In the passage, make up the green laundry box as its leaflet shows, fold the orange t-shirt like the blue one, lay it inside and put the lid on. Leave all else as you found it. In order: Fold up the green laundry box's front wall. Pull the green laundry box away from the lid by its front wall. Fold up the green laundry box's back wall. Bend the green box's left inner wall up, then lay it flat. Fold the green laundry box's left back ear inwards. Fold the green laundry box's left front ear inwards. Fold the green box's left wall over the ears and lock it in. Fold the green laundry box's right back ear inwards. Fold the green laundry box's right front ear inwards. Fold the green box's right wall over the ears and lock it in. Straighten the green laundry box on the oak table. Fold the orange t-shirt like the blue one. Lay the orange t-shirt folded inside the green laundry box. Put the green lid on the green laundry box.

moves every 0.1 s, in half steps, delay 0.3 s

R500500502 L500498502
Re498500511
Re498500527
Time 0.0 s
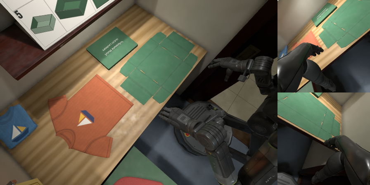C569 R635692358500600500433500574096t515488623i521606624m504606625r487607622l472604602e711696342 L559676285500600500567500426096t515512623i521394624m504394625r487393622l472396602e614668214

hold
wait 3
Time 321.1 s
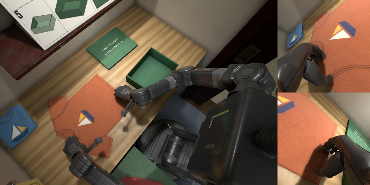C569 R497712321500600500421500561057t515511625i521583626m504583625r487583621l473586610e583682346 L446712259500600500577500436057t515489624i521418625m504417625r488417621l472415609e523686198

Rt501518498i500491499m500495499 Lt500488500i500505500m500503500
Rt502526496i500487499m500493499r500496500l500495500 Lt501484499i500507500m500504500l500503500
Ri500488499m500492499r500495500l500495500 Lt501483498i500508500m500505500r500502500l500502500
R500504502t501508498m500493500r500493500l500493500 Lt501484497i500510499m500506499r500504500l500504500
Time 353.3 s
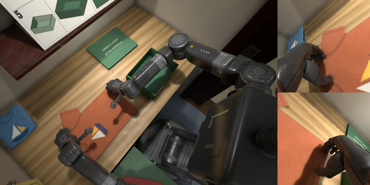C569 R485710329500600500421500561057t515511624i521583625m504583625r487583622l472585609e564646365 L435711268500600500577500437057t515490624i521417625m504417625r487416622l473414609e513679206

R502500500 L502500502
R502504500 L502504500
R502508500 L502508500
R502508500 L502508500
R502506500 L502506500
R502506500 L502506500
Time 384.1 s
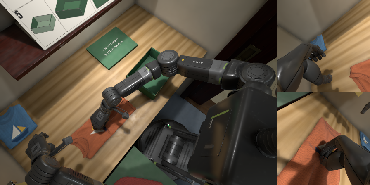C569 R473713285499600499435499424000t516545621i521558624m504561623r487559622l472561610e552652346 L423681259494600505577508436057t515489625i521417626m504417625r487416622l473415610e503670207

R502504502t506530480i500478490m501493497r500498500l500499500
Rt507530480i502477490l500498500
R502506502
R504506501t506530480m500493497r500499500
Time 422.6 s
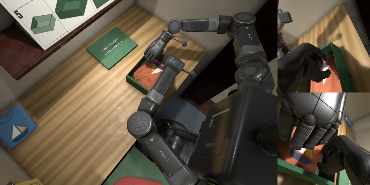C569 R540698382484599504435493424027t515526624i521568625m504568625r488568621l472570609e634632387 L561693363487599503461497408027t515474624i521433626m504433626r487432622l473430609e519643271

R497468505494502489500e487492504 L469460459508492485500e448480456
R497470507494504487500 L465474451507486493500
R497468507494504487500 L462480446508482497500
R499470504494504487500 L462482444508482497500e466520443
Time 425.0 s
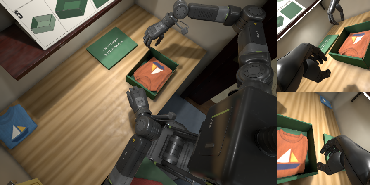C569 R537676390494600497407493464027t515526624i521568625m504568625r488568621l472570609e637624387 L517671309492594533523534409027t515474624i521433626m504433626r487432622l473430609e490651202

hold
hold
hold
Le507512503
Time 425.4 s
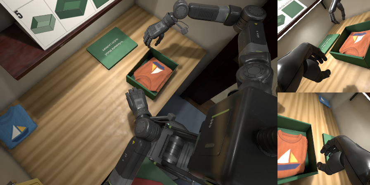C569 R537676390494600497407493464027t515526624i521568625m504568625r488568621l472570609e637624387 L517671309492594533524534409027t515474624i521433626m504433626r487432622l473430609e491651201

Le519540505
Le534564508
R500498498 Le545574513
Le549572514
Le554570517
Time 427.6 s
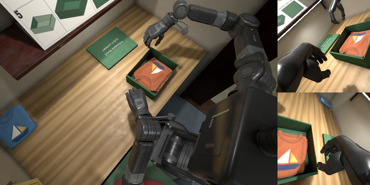C569 R537676390494600497407493464027t515526624i521567625m504568625r488568621l472570609e637633386 L517671309492594533523534409027t515474624i521433626m504433626r487432622l473430609e510677207

R498498498e474572478
Re467574473
Re460576468
R500498498e456572465
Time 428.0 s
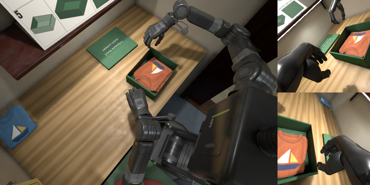C569 R537676390494600497407493464027t515526624i521567625m504567625r488568621l472570609e634645383 L517671309492594533523534409027t515474624i521433626m504433626r487432622l473430609e510677207

Re449570464
Re443564461
Re455544471
hold
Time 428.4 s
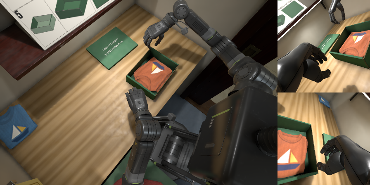C569 R537676390494600497407493464027t515526624i521567625m504567625r488568621l472570609e627660377 L517671309492594533523534409027t515474624i521433626m504433626r487432622l473430609e510677207

hold
hold
R481498485500512500500t500494500i500506500m500506500r500505500l500506500 L474502492498488498500t500504500i500495500m500495500r500495500l500495500
R461500474500524502500t500489500i500511500m500511500r500511500l500511500 L445508487495476495500t500510500i500490500m500490500r500489500l500490500
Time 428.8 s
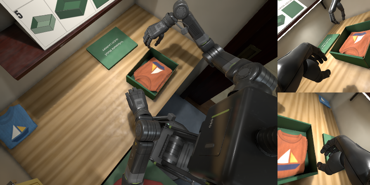C569 R537676390494600497407493464027t515526624i521567625m504567625r488568621l472570609e619669371 L517671309492594533523534409027t515474624i521433626m504433626r487432622l473430609e510677207

R449500464500532502500t500486500i500514500m500514500r500514500l501512500 L428512482493470493500t500515500i500485500m500485500r500487500l500487500
R447498464500534502500 L426512482493470493500t500517500i500483500m500483500r500485500l500485500
R450498466500532502500l500505500 L428510482493468495500t500518500i500483500m500483500r500483500l500486499
R450500466500532502500 L430510483493468495500t500514500i500487500m500487500r500486500l500490498
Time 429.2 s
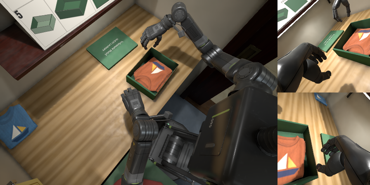C569 R533676387493600498404493474042t515519624i521576625m504576625r488576621l472578609e617670370 L510672307491595530533531411040t515481625i521425626m504425626r487425622l473423609e510677207

R452500466500532502500 L430510483491468495500l500494497
R450500466500532502500t500498500i500502500m500502500r500502500l500502500 L428510484491470495500
R449502462500532502500t500493500i500507500m500507500r500507500l501504500e453520472 L428508484493470495500
R446504456500534502500t500487500i500512500m500512500r500512500l500508498 L428510482493468495500
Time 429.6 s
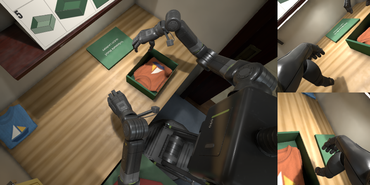C569 R522676381492600500400492496056t515511624i521582625m504583625r488583621l473585609e612673367 L496675304489597523553525419081t515501625i521405626m504406626r487405622l473406607e509677206

R445508452500534500500i500511500m500511500r500511500l500508498 L430510481493468495500
R446508454502534500500l499507497 L430510481493468495500
R446508454502534500500 L428508484493470495500
R446508454502534500500 L430510483493470493500
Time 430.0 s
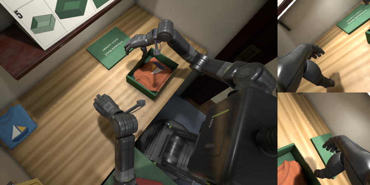C569 R512677373491600501402491519075t515502624i521592625m504592625r488593621l473591609e603677362 L482677301489598515570518431084t515503625i521404626m504404626r487404622l473403606e508675208

R446508454500534500500 L428510484491468495500
R448508458500532500500 L435510485493470495500
R467504471500522502500l501499500 L458506489495482497500
hold
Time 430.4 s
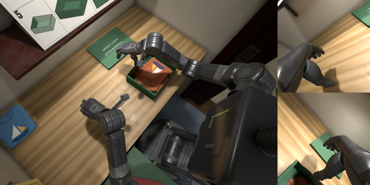C569 R501679365493600504409492541083t515498624i521596625m504596625r488597621l472597606e591679355 L467679297492599508583511446084t515503625i521404626m504404626r487404622l473403606e505673212

hold
Rl500501500 L504496499500500502500
hold
hold
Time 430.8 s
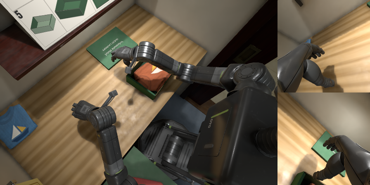C569 R495681360493600505415491553083t515498624i521596625m504596625r488597621l473596606e583680349 L460681295493600504589508455084t515503625i521404626m504404626r487404622l473403606e504671215

hold
R502500502 L502500502
hold
hold
hold
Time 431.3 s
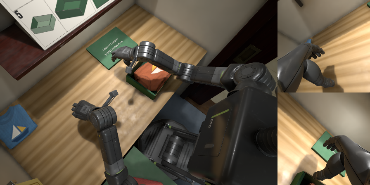C569 R495681360492600504415491552083t515498624i521596625m504596625r488597621l473597606e583680349 L460681295492600504589509455084t515503625i521404626m504404626r487404622l473403606e504671214

B500499499
B504492492
B510479479
L501498506 B516464464
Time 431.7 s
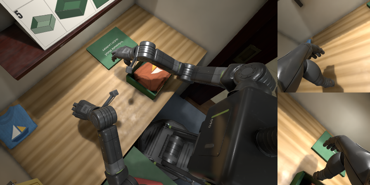C569 R495681361492600504415491552083t515498624i521596625m504596625r488597621l473597606e584680349 L460681296492600504589509455084t515503625i521404626m504404626r487404622l473403606e504671215

B520453454
B522448449
B522450451
B519457458
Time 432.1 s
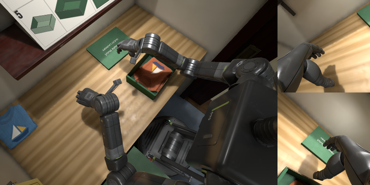C569 R503680377493600506419491558083t515498624i521596625m504596625r488597621l473597606e589680358 L464681315493600505585509449084t515503625i521404626m504404626r487404622l473403606e502671228

B513470470
B506485485
hold
hold
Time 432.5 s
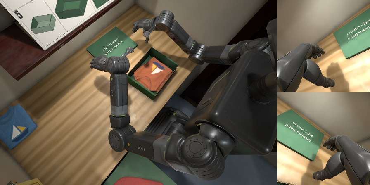C569 R523681412493600505428491568083t515498624i521596625m504596625r488597621l473597606e605680379 L475681356493600505578508438084t515503625i521404626m504404626r487404622l473403606e501671263

hold
hold
hold
hold
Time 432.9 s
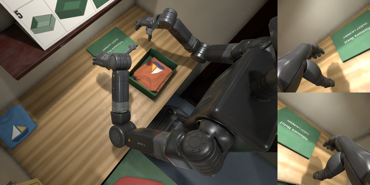C569 R524680412493600506428491569083t515498624i521596625m504596625r488597621l473597606e608680383 L476681357494600506577509437084t515503625i521404626m504404626r487404622l473403606e501671269

hold
hold
hold
hold
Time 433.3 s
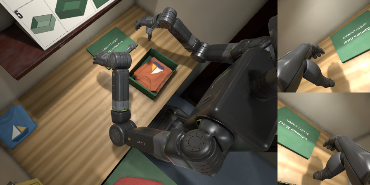C569 R525681414493600506429491569083t515498624i521596625m504596625r488597621l473597606e608680383 L476681358493600506577509437084t515503625i521404626m504404626r487404622l473403606e501671269

R491510518498502500500 L486508513500500498500
R480522538496502501500 L472520527501500496500
R472532549494502499500 L464526537501500494500
R472530549494502499500 L463526535
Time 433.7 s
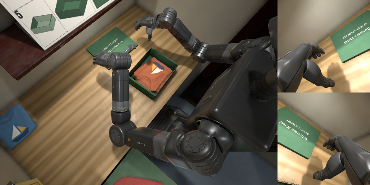C569 R525681414493600506429491569083t515498624i521596625m504596625r488597621l473597606e609680383 L476681358494600506577509437084t515503625i521404626m504404626r487404622l473403606e501671269

R474530547494504501500 L463524535501500496500
R474528547494504501500 L463524533501500496500
R473530543494502501500 L463522535501500496500
R472530537496502501500 L465526534501500496500
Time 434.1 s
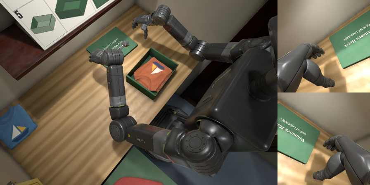C569 R519687423494600502430495571083t515498624i521596625m504596625r488597621l473597606e606678384 L469687365497600506577506437084t515503625i521404626m504404626r487404622l473403606e501669274

R472532529498502498500 L465530532
R472530525 L467534530500500498500
R469530523500500498500 L469536530498500498500
R469532523 L469536532498500498500
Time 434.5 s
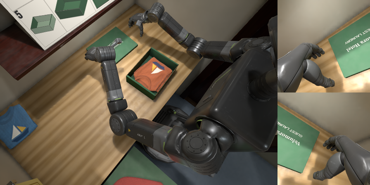C569 R513694432494600498431498572083t515498624i521596625m504596625r488597621l473597606e601675386 L461692372501600506577503437084t515503625i521404626m504404626r487404622l473403606e501666280

R471532523498500498500 L469536532500500498500
R473534521 L469536530500500498500
R476536516 L478542524
R483538509 L487544518
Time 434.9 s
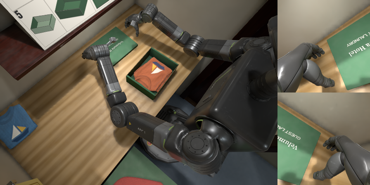C569 R507701437496600497431500572083t515498624i521596625m504596625r488597621l473597606e595671386 L455700379503600504577500436084t515503625i521404626m504404626r487404622l473403606e502662287

R490526502 L495532509
hold
hold
hold
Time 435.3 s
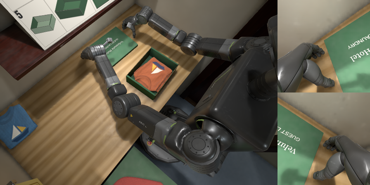C569 R503709440497600495431501572083t515498624i521596625m504596625r488597621l473597606e590668386 L450709384504600504577499436084t515503625i521404626m504404626r487404622l473403606e504657296

hold
R502498500
hold
L502496498
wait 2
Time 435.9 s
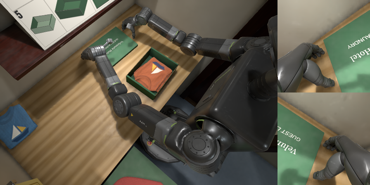C569 R503709440496600496431500572083t515498624i521596625m504596625r488597621l473597606e590668386 L450709384504600504577500436084t515503625i521404626m504404626r487404622l473403606e505657297

hold
R500500498 L502500498
R500502498 L502502498
R499504496 L502504498
R501504496 L502504498
R501506496 L502506498
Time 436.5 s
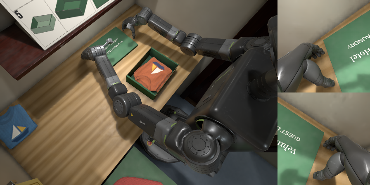C569 R503709440496600496431500572083t515498624i521596625m504596625r488597621l473597606e590668386 L450709384504600504577500436084t515503625i521404626m504404626r487404622l473403606e505657297

R502504498 L502506498
R502506498 L502506498
R502506498 L502506498
hold
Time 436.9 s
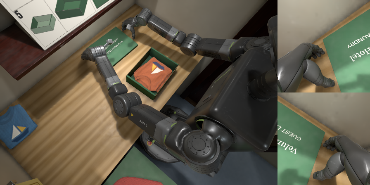C569 R502711440496600496431500572083t515498624i521596625m504596625r488597621l473597606e590668386 L450711384504600504577500436084t515503625i521404626m504404626r487404622l473403606e505657297

R500500498
hold
hold
L502498498
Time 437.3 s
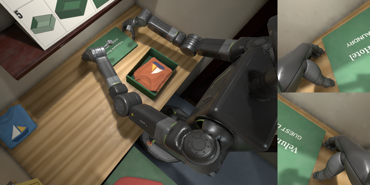C569 R502712440496600496431501572083t515498624i521596625m504596625r488597621l473597606e590668385 L450712384504600504577500436084t515503625i521404626m504404626r487404622l473403606e506657297

hold
hold
R502496498
R501494496
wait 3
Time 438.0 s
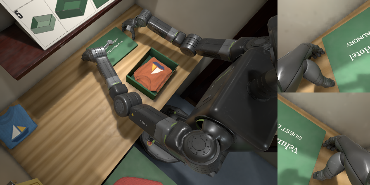C569 R502712440496600496431500572083t515498624i521596625m504596625r488597621l473597606e590668385 L450712384504600504577500436084t515503625i521404626m504404626r487404622l473403606e506657297

hold
R500498498 L504498499
R497500496 L506498501
R495500493 L509498503
R497500492502500500500 L509498505498500500500
Lm500500499
